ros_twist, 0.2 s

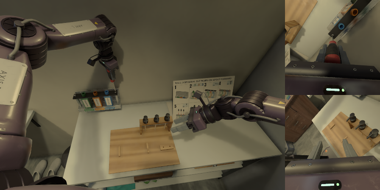R 447 -36 308, -16 73 -67, 91 -16 -38, 56. L 641 352 342, 7 3 -100, 50 87 6, 29. Base. Head 16 47. Camera 134 23 809, 65 19 -73, 28 -96 0

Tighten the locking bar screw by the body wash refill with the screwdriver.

right_twist: {linear: {x: 0.000, y: 0.000, z: 0.000}, angular: {x: 0.00, y: 0.00, z: 0.00}}
right_gripper: {position: 0.056}
left_twist: {linear: {x: -0.002, y: 0.002, z: 0.000}, angular: {x: 0.17, y: 0.04, z: -2.14}}
left_gripper: {position: 0.000}
cmd_vel: {linear: {x: 0.000, y: 0.000}, angular: {z: 0.00}}
head: {pan: 0.00, tilt: 0.00}
